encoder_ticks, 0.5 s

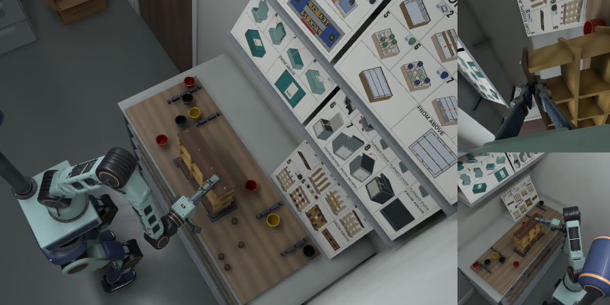R joints 37 38 -22 128 115 96 110, 508 -236 259, 97 25 1, 1 1 -100, 7. Torso joints 373. Base. Camera 151 -699 1744, 28 32 -90, 84 -54 7
2465,2476,1802,3505,3353,3142,3303,7,373,0,0,2048

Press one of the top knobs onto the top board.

2474,2475,1797,3511,3340,3151,3299,40,373,0,0,2048
